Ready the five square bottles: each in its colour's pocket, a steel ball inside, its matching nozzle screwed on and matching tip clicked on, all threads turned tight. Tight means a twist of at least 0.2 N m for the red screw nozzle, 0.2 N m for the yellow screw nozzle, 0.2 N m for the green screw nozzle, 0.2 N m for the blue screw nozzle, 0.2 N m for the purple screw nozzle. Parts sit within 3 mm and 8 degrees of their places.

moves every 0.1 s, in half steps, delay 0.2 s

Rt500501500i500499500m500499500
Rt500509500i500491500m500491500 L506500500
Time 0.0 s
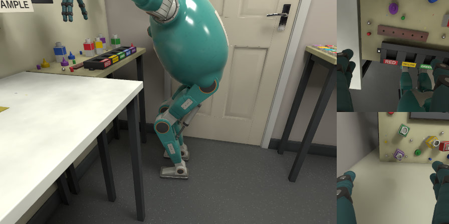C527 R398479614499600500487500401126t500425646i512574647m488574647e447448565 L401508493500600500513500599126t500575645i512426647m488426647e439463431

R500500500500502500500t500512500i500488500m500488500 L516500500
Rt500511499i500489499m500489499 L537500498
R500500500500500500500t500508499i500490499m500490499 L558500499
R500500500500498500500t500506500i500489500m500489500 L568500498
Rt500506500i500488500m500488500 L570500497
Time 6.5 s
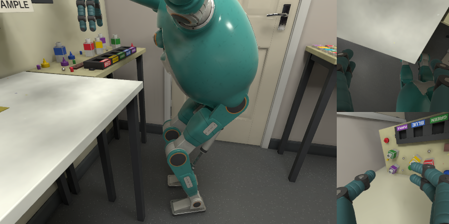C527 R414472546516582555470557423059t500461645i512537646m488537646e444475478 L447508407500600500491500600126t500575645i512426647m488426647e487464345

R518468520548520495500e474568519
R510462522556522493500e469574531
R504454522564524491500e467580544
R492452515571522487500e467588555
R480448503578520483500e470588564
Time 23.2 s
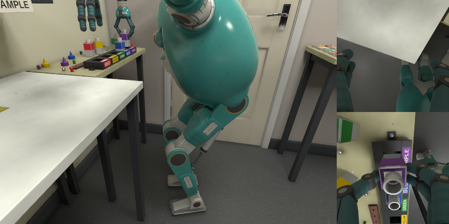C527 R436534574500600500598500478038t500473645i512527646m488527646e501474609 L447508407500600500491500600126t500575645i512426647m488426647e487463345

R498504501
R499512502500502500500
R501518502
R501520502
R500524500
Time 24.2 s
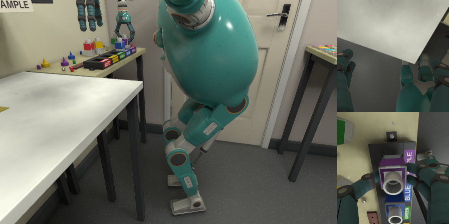C527 R436542574500600500597500477038t500473645i512527646m488527646e501473609 L447508407500600500491500600126t500575645i512426647m488426647e487463345

R500500500
hold
Rt500508498i500494499m500493499
Rt500503500i500498500m500498500
R500500500500502500500t500499500i500501500m500501500
Rt500498500i500502500m500502500
Rt500497500i500503500m500503500
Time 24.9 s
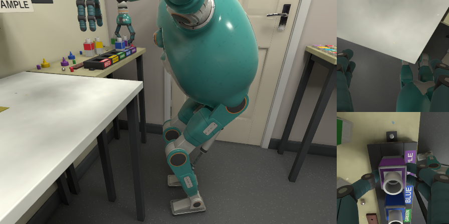C527 R436543574500600500597500477039t500472646i512528647m488528647e501473609 L447508407500600500491500600126t500575645i512426647m488426647e487463345

R500500500500498500500t500496500i500504500m500504500
R500496500t500491500i500508500m500508500
R500484500
R500466500e502508501
R500444500
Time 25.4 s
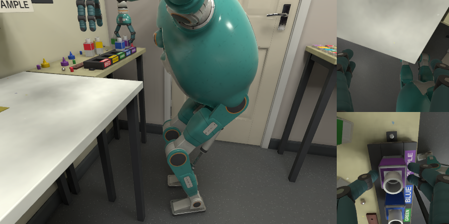C527 R436542574500600500597500477053t500465646i512534647m488534647e501473609 L447508407500600500491500600126t500575645i512426647m488426647e487463345

R498432501
R497450503500496500500
R492476508499486498500
R476494527499462498500
R460506544500438500500
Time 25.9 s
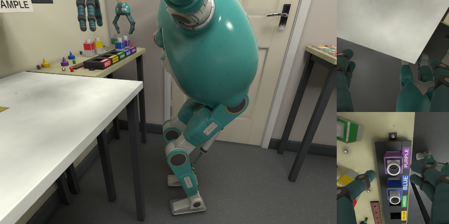C527 R435530574500600500598500478059t500461646i512537647m488537647e502474609 L447508406500600500491500600126t500575645i512426647m488426647e487463345

R449512557500420500500
R443512565500408500500
R441510566500404500500
R445510563500408500500
R457508549501428502500
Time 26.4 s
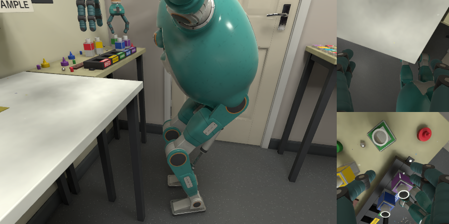C527 R423531589500600499589500546059t500461646i512537647m488537647e496474609 L447508407500600500491500600126t500575645i512426647m488426647e487463345

R473504530501454502500
R487500514501478502500
R497500503502492501500
hold
R500500500500500500500
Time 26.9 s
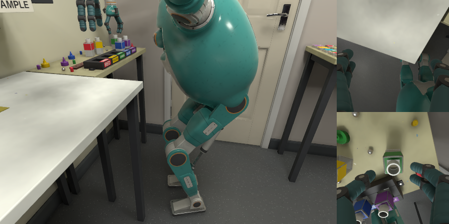C527 R415532599500600499558500581059t500461646i512537647m488537647e489474608 L447508407500600500491500600126t500575645i512426647m488426647e487463345

hold
R500504500t500504500i500497500m500497500
R501524502500502500500t500505500i500495500m500495500
R501548502t500505500i500495500m500495500
R501556502t500505500i500495500m500495500
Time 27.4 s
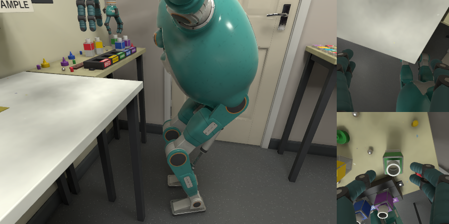C527 R415533599500600500557500582056t500463646i512536647m488536647e489474608 L447508407500600500491500600126t500575645i512426647m488426647e487463345

R501548502t500505500i500495500m500495500
R500528500t500505500i500495500m500495500
Rt500505500i500495500m500495500
Rt500505500i500495500m500495500
Rt500501500i500499500m500499500
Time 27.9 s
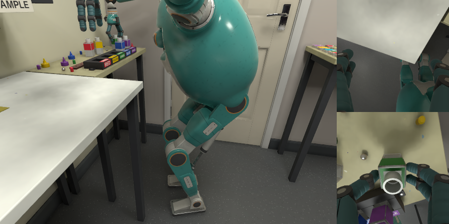C527 R415544599500600500558500582041t500470646i512529647m488529647e488474608 L447508407500600500491500600126t500575645i512426647m488426647e487463345

Rt500505498i500497499m500497499
Rt500510497i500494498m500494498
R500494500t500512497i500491498m500491498
R499488498t500511497
R501484489500492500500t500511497i500491498m500491498
R504480478500480500500
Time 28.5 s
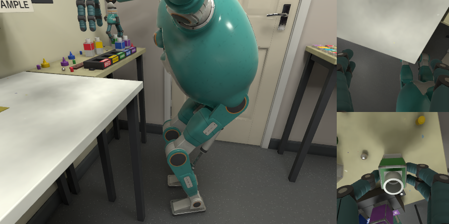C527 R415543599500600500558500582038t500473645i512528646m488527647e488474608 L447508407500600500491500600126t500575645i512426647m488426647e487463345

R507464457500462500500
R512448437500446500500
R515440425500436500500
R515436419499432498500
R515434417499430498500
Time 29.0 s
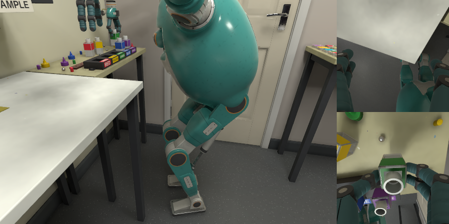C527 R417533588499600500528500596038t500473645i512527646m488527647e489474608 L447508407500600500491500600126t500575645i512426647m488426647e487463345

R515436417499428498500
R515448419499430498500
R515462419500430500500
R515476417498430501500e465492485
R515490417499430498500e460486482
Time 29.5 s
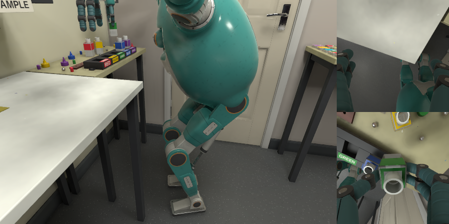C527 R421517565500600500461499592038t500473645i512527646m488527647e482472606 L447508407500600500491500600126t500575645i512426647m488426647e487463345

R515504417499430498500
R515516417499430498500
R514534424498434499500
R513552432498442499500
R508562454500460500500
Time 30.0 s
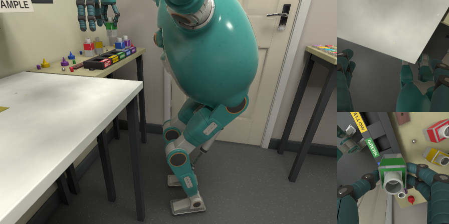C527 R425518542500600500412500548038t500473645i512527646m488527647e471470601 L447508407500600500491500600126t500575645i512426647m488426647e487463345

R503564474500478500500
R503550489
R501530498498498501500
R500514500
hold
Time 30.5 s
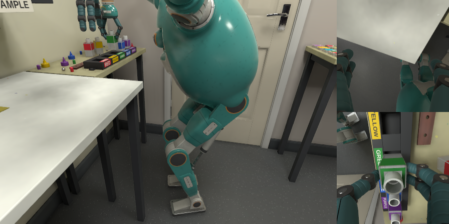C527 R426533533500600500403500523038t500473645i512527646m488527647e462472597 L447508407500600500491500600126t500575645i512426647m488426647e487463345

hold
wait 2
R502504499501500502500
R502512499502500501500
R502518499
R500522500
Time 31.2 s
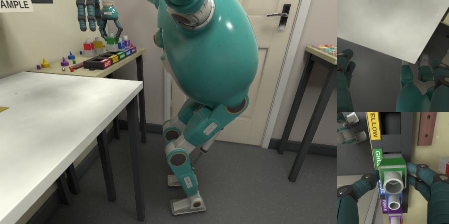C527 R426534532499600500403499522038t500473645i512527646m488527647e463473598 L447508407500600500491500600126t500575645i512426647m488426647e487463345

R500526500
R500528500
R500524500
R502520499
R500512500e499496498
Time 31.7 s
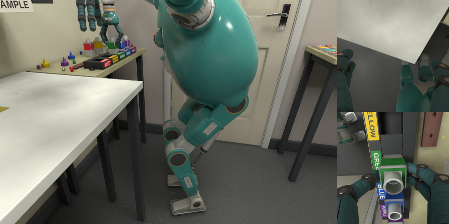C527 R426541533499600501403499523038t500473645i512527646m488527647e461475598 L447508407500600500491500600126t500575645i512426647m488426647e487463345

hold
hold
hold
R500500500500502500500t500505499i500496499m500495499
Rt500501500i500500501m500499500
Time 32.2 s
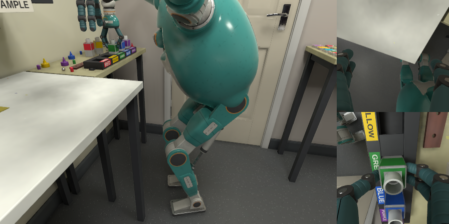C527 R427543533499600501403499523038t500473645i512527646m488527647e461474597 L447508407500600500491500600126t500575645i512426647m488426647e487463345

Rt500499500i500502500m500502500
Rt500497500i500503500m500503500
R500500500500498500500t500496500i500504500m500504500
R500498500t500492500i500507500m500507500
R500488500t500492500i500507500m500507500
R498472501
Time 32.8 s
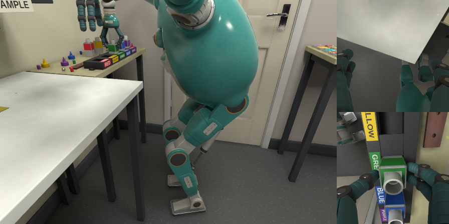C527 R427543533499600501403499523046t500468646i512531647m488531647e461474597 L447508407500600500491500600126t500575645i512426647m488426647e487463345

R498452501m500503500
R500438500
R497444503500502500500i500501500
R492462510500508500500
R476482527500518500500
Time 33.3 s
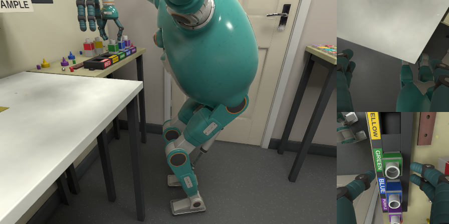C527 R426533533499600501403499523059t500462646i512537647m488537647e462472597 L447508407500600500491500600126t500575645i512426647m488426647e487463345

R458494545500530500500
R444502559500540500500
R434504568500546500500
R431508573500548500500
R431512575500548500500
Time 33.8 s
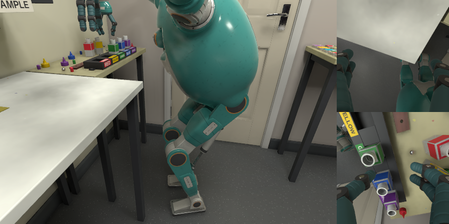C527 R418528542499600500410499543059t500461646i512537647m488537647e465472599 L447508407500600500491500600126t500575645i512426647m488426647e487463345

R432514570500546500500e493504498
R438514562500542500500e488500493
R454510546501532502500
R473508530501520502500
R489504513
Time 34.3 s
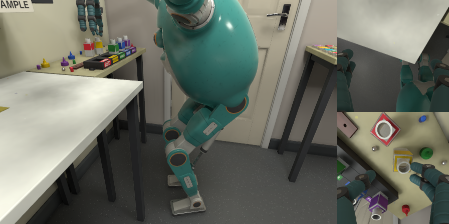C527 R398531563501600500440501580059t500461646i512537647m488537647e464474599 L447508407500600500491500600126t500575645i512426647m488426647e487463345

hold
hold
R498526499t500504500i500496500m500496500
R498552499t500505500i500495500m500495500
R499558498t500505500i500495500m500495500
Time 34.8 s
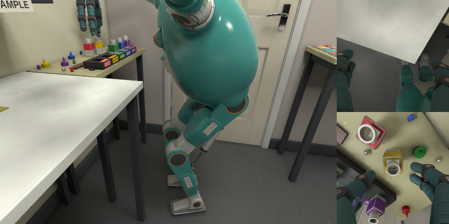C527 R396532566500600500444500583059t500461646i512537647m488537647e463474598 L447508407500600500491500600126t500575645i512426647m488426647e487463345

R500546500t500505500i500495500m500495500
R500526500t500505500i500495500m500495500
R500508500t500505500i500495500m500495500
R500500500500502500500t500505500i500495500m500495500
Rt500505500i500495500m500495500
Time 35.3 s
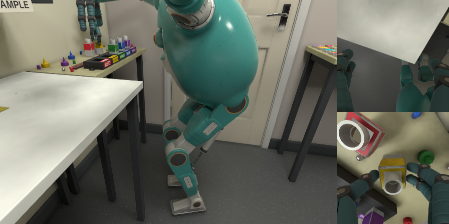C527 R396544565500600500444500583044t500469646i512530647m488530647e462477599 L447508407500600500491500600126t500575645i512426647m488426647e487463345

R500500500500500500500t500502500i500499500m500499500
Rt500506498i500496499m500496499
R500494500t500510497i500493498m500493498
R500488500t500512496i500491497m500491497
R500478500t500511497
R500470500t500512497i500491498m500490498
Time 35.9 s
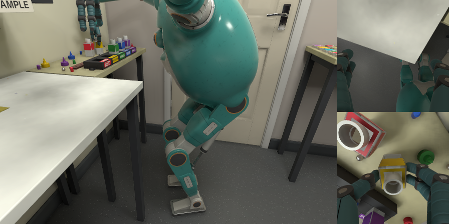C527 R396544565500600500445500583038t500472646i512528647m488527647e462477599 L447508407500600500491500600126t500575645i512426647m488426647e487463345

R500448500
R499426498m500491498
R505420488500496500500
R513426474500490500500
R524448452502480499500e495482491
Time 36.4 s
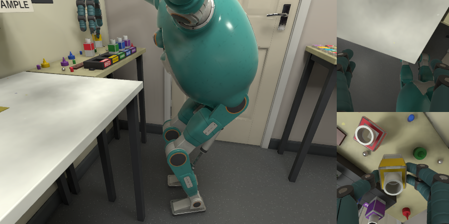C527 R396534565500600500445500583038t500473645i512527646m488527647e462475598 L447508407500600500491500600126t500575645i512426647m488426647e487463345

R533472433502472499500e493482489
R539488421499468498500
R541498416499466498500
R541502416500464500500
R541500416500464500500
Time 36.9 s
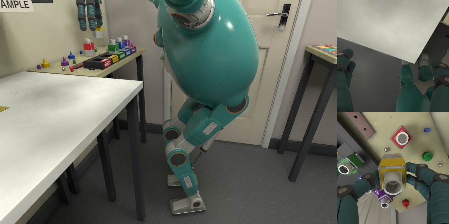C527 R403520551500600500429500570038t500473645i512527646m488527647e461471596 L447508407500600500491500600126t500575645i512426647m488426647e487463345

R543500414499466498500
R543502414498466499500e469488469
R542514418498466499500e468488467
R539526423500468500500
R531546438500474500500
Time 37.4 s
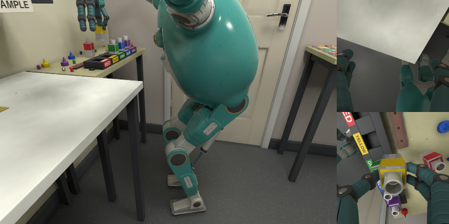C527 R414520527500600500410500543038t500473645i512527646m488527647e453469590 L447508407500600500491500600126t500575645i512426647m488426647e487463345

R519560457498482499500
R511550478498492499500
R504532493
R500516500
hold
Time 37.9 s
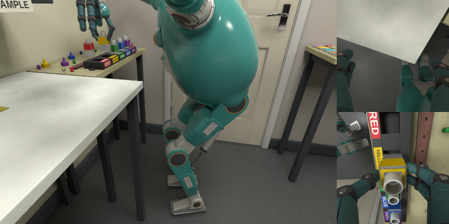C527 R421532512500600500403500523038t500473645i512527646m488527647e445471583 L447508407500600500491500600126t500575645i512426647m488426647e487463345

hold
hold
hold
R501504498502498501500
R503512495
R503518495502498501500
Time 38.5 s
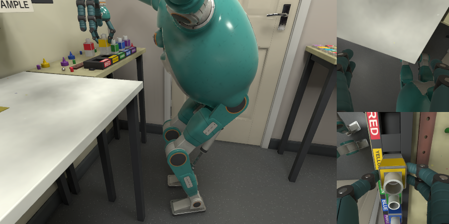C527 R421534512500600500403500523038t500473645i512527646m488527647e445472583 L447508407500600500491500600126t500575645i512426647m488426647e487463345

R500522500
R500526500
R500528500
R500526500e498506501
R500520500e499498498
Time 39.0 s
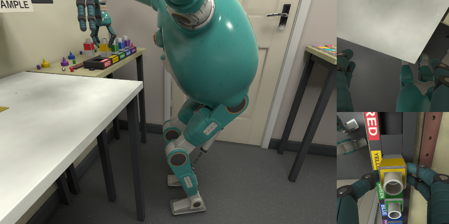C527 R422540511499600502402499522038t500473645i512527646m488527647e443474582 L447508407500600500491500600126t500575645i512426647m488426647e487463345

Re499498498
R500502500
R500502500
hold
Rt500508498i500493499m500493498
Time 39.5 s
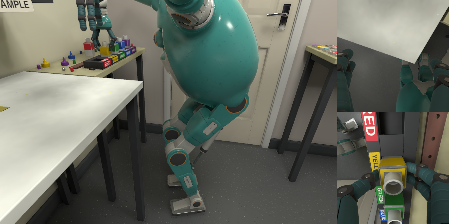C527 R422543511499600502402499522038t500473645i512527646m488527647e443475581 L447508407500600500491500600126t500575645i512426647m488426647e487463345

Rt500503500i500498500m500497500
R500500500500502500500t500499500i500501500m500501500
Rt500498500i500502500m500502500
R500502500500498500500t500497500i500503500m500503500
Rt500496500i500504500m500504500
R500498500t500491500i500508500m500508500
R500484500
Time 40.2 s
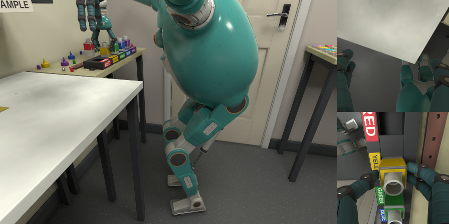C527 R422543511499600502402499522044t500470646i512530647m488530647e443475581 L447508407500600500491500600126t500575645i512426647m488426647e487463345

R500466500
R500442500
R498424501500502500500
R491434511500512500500
R479454522500526500500
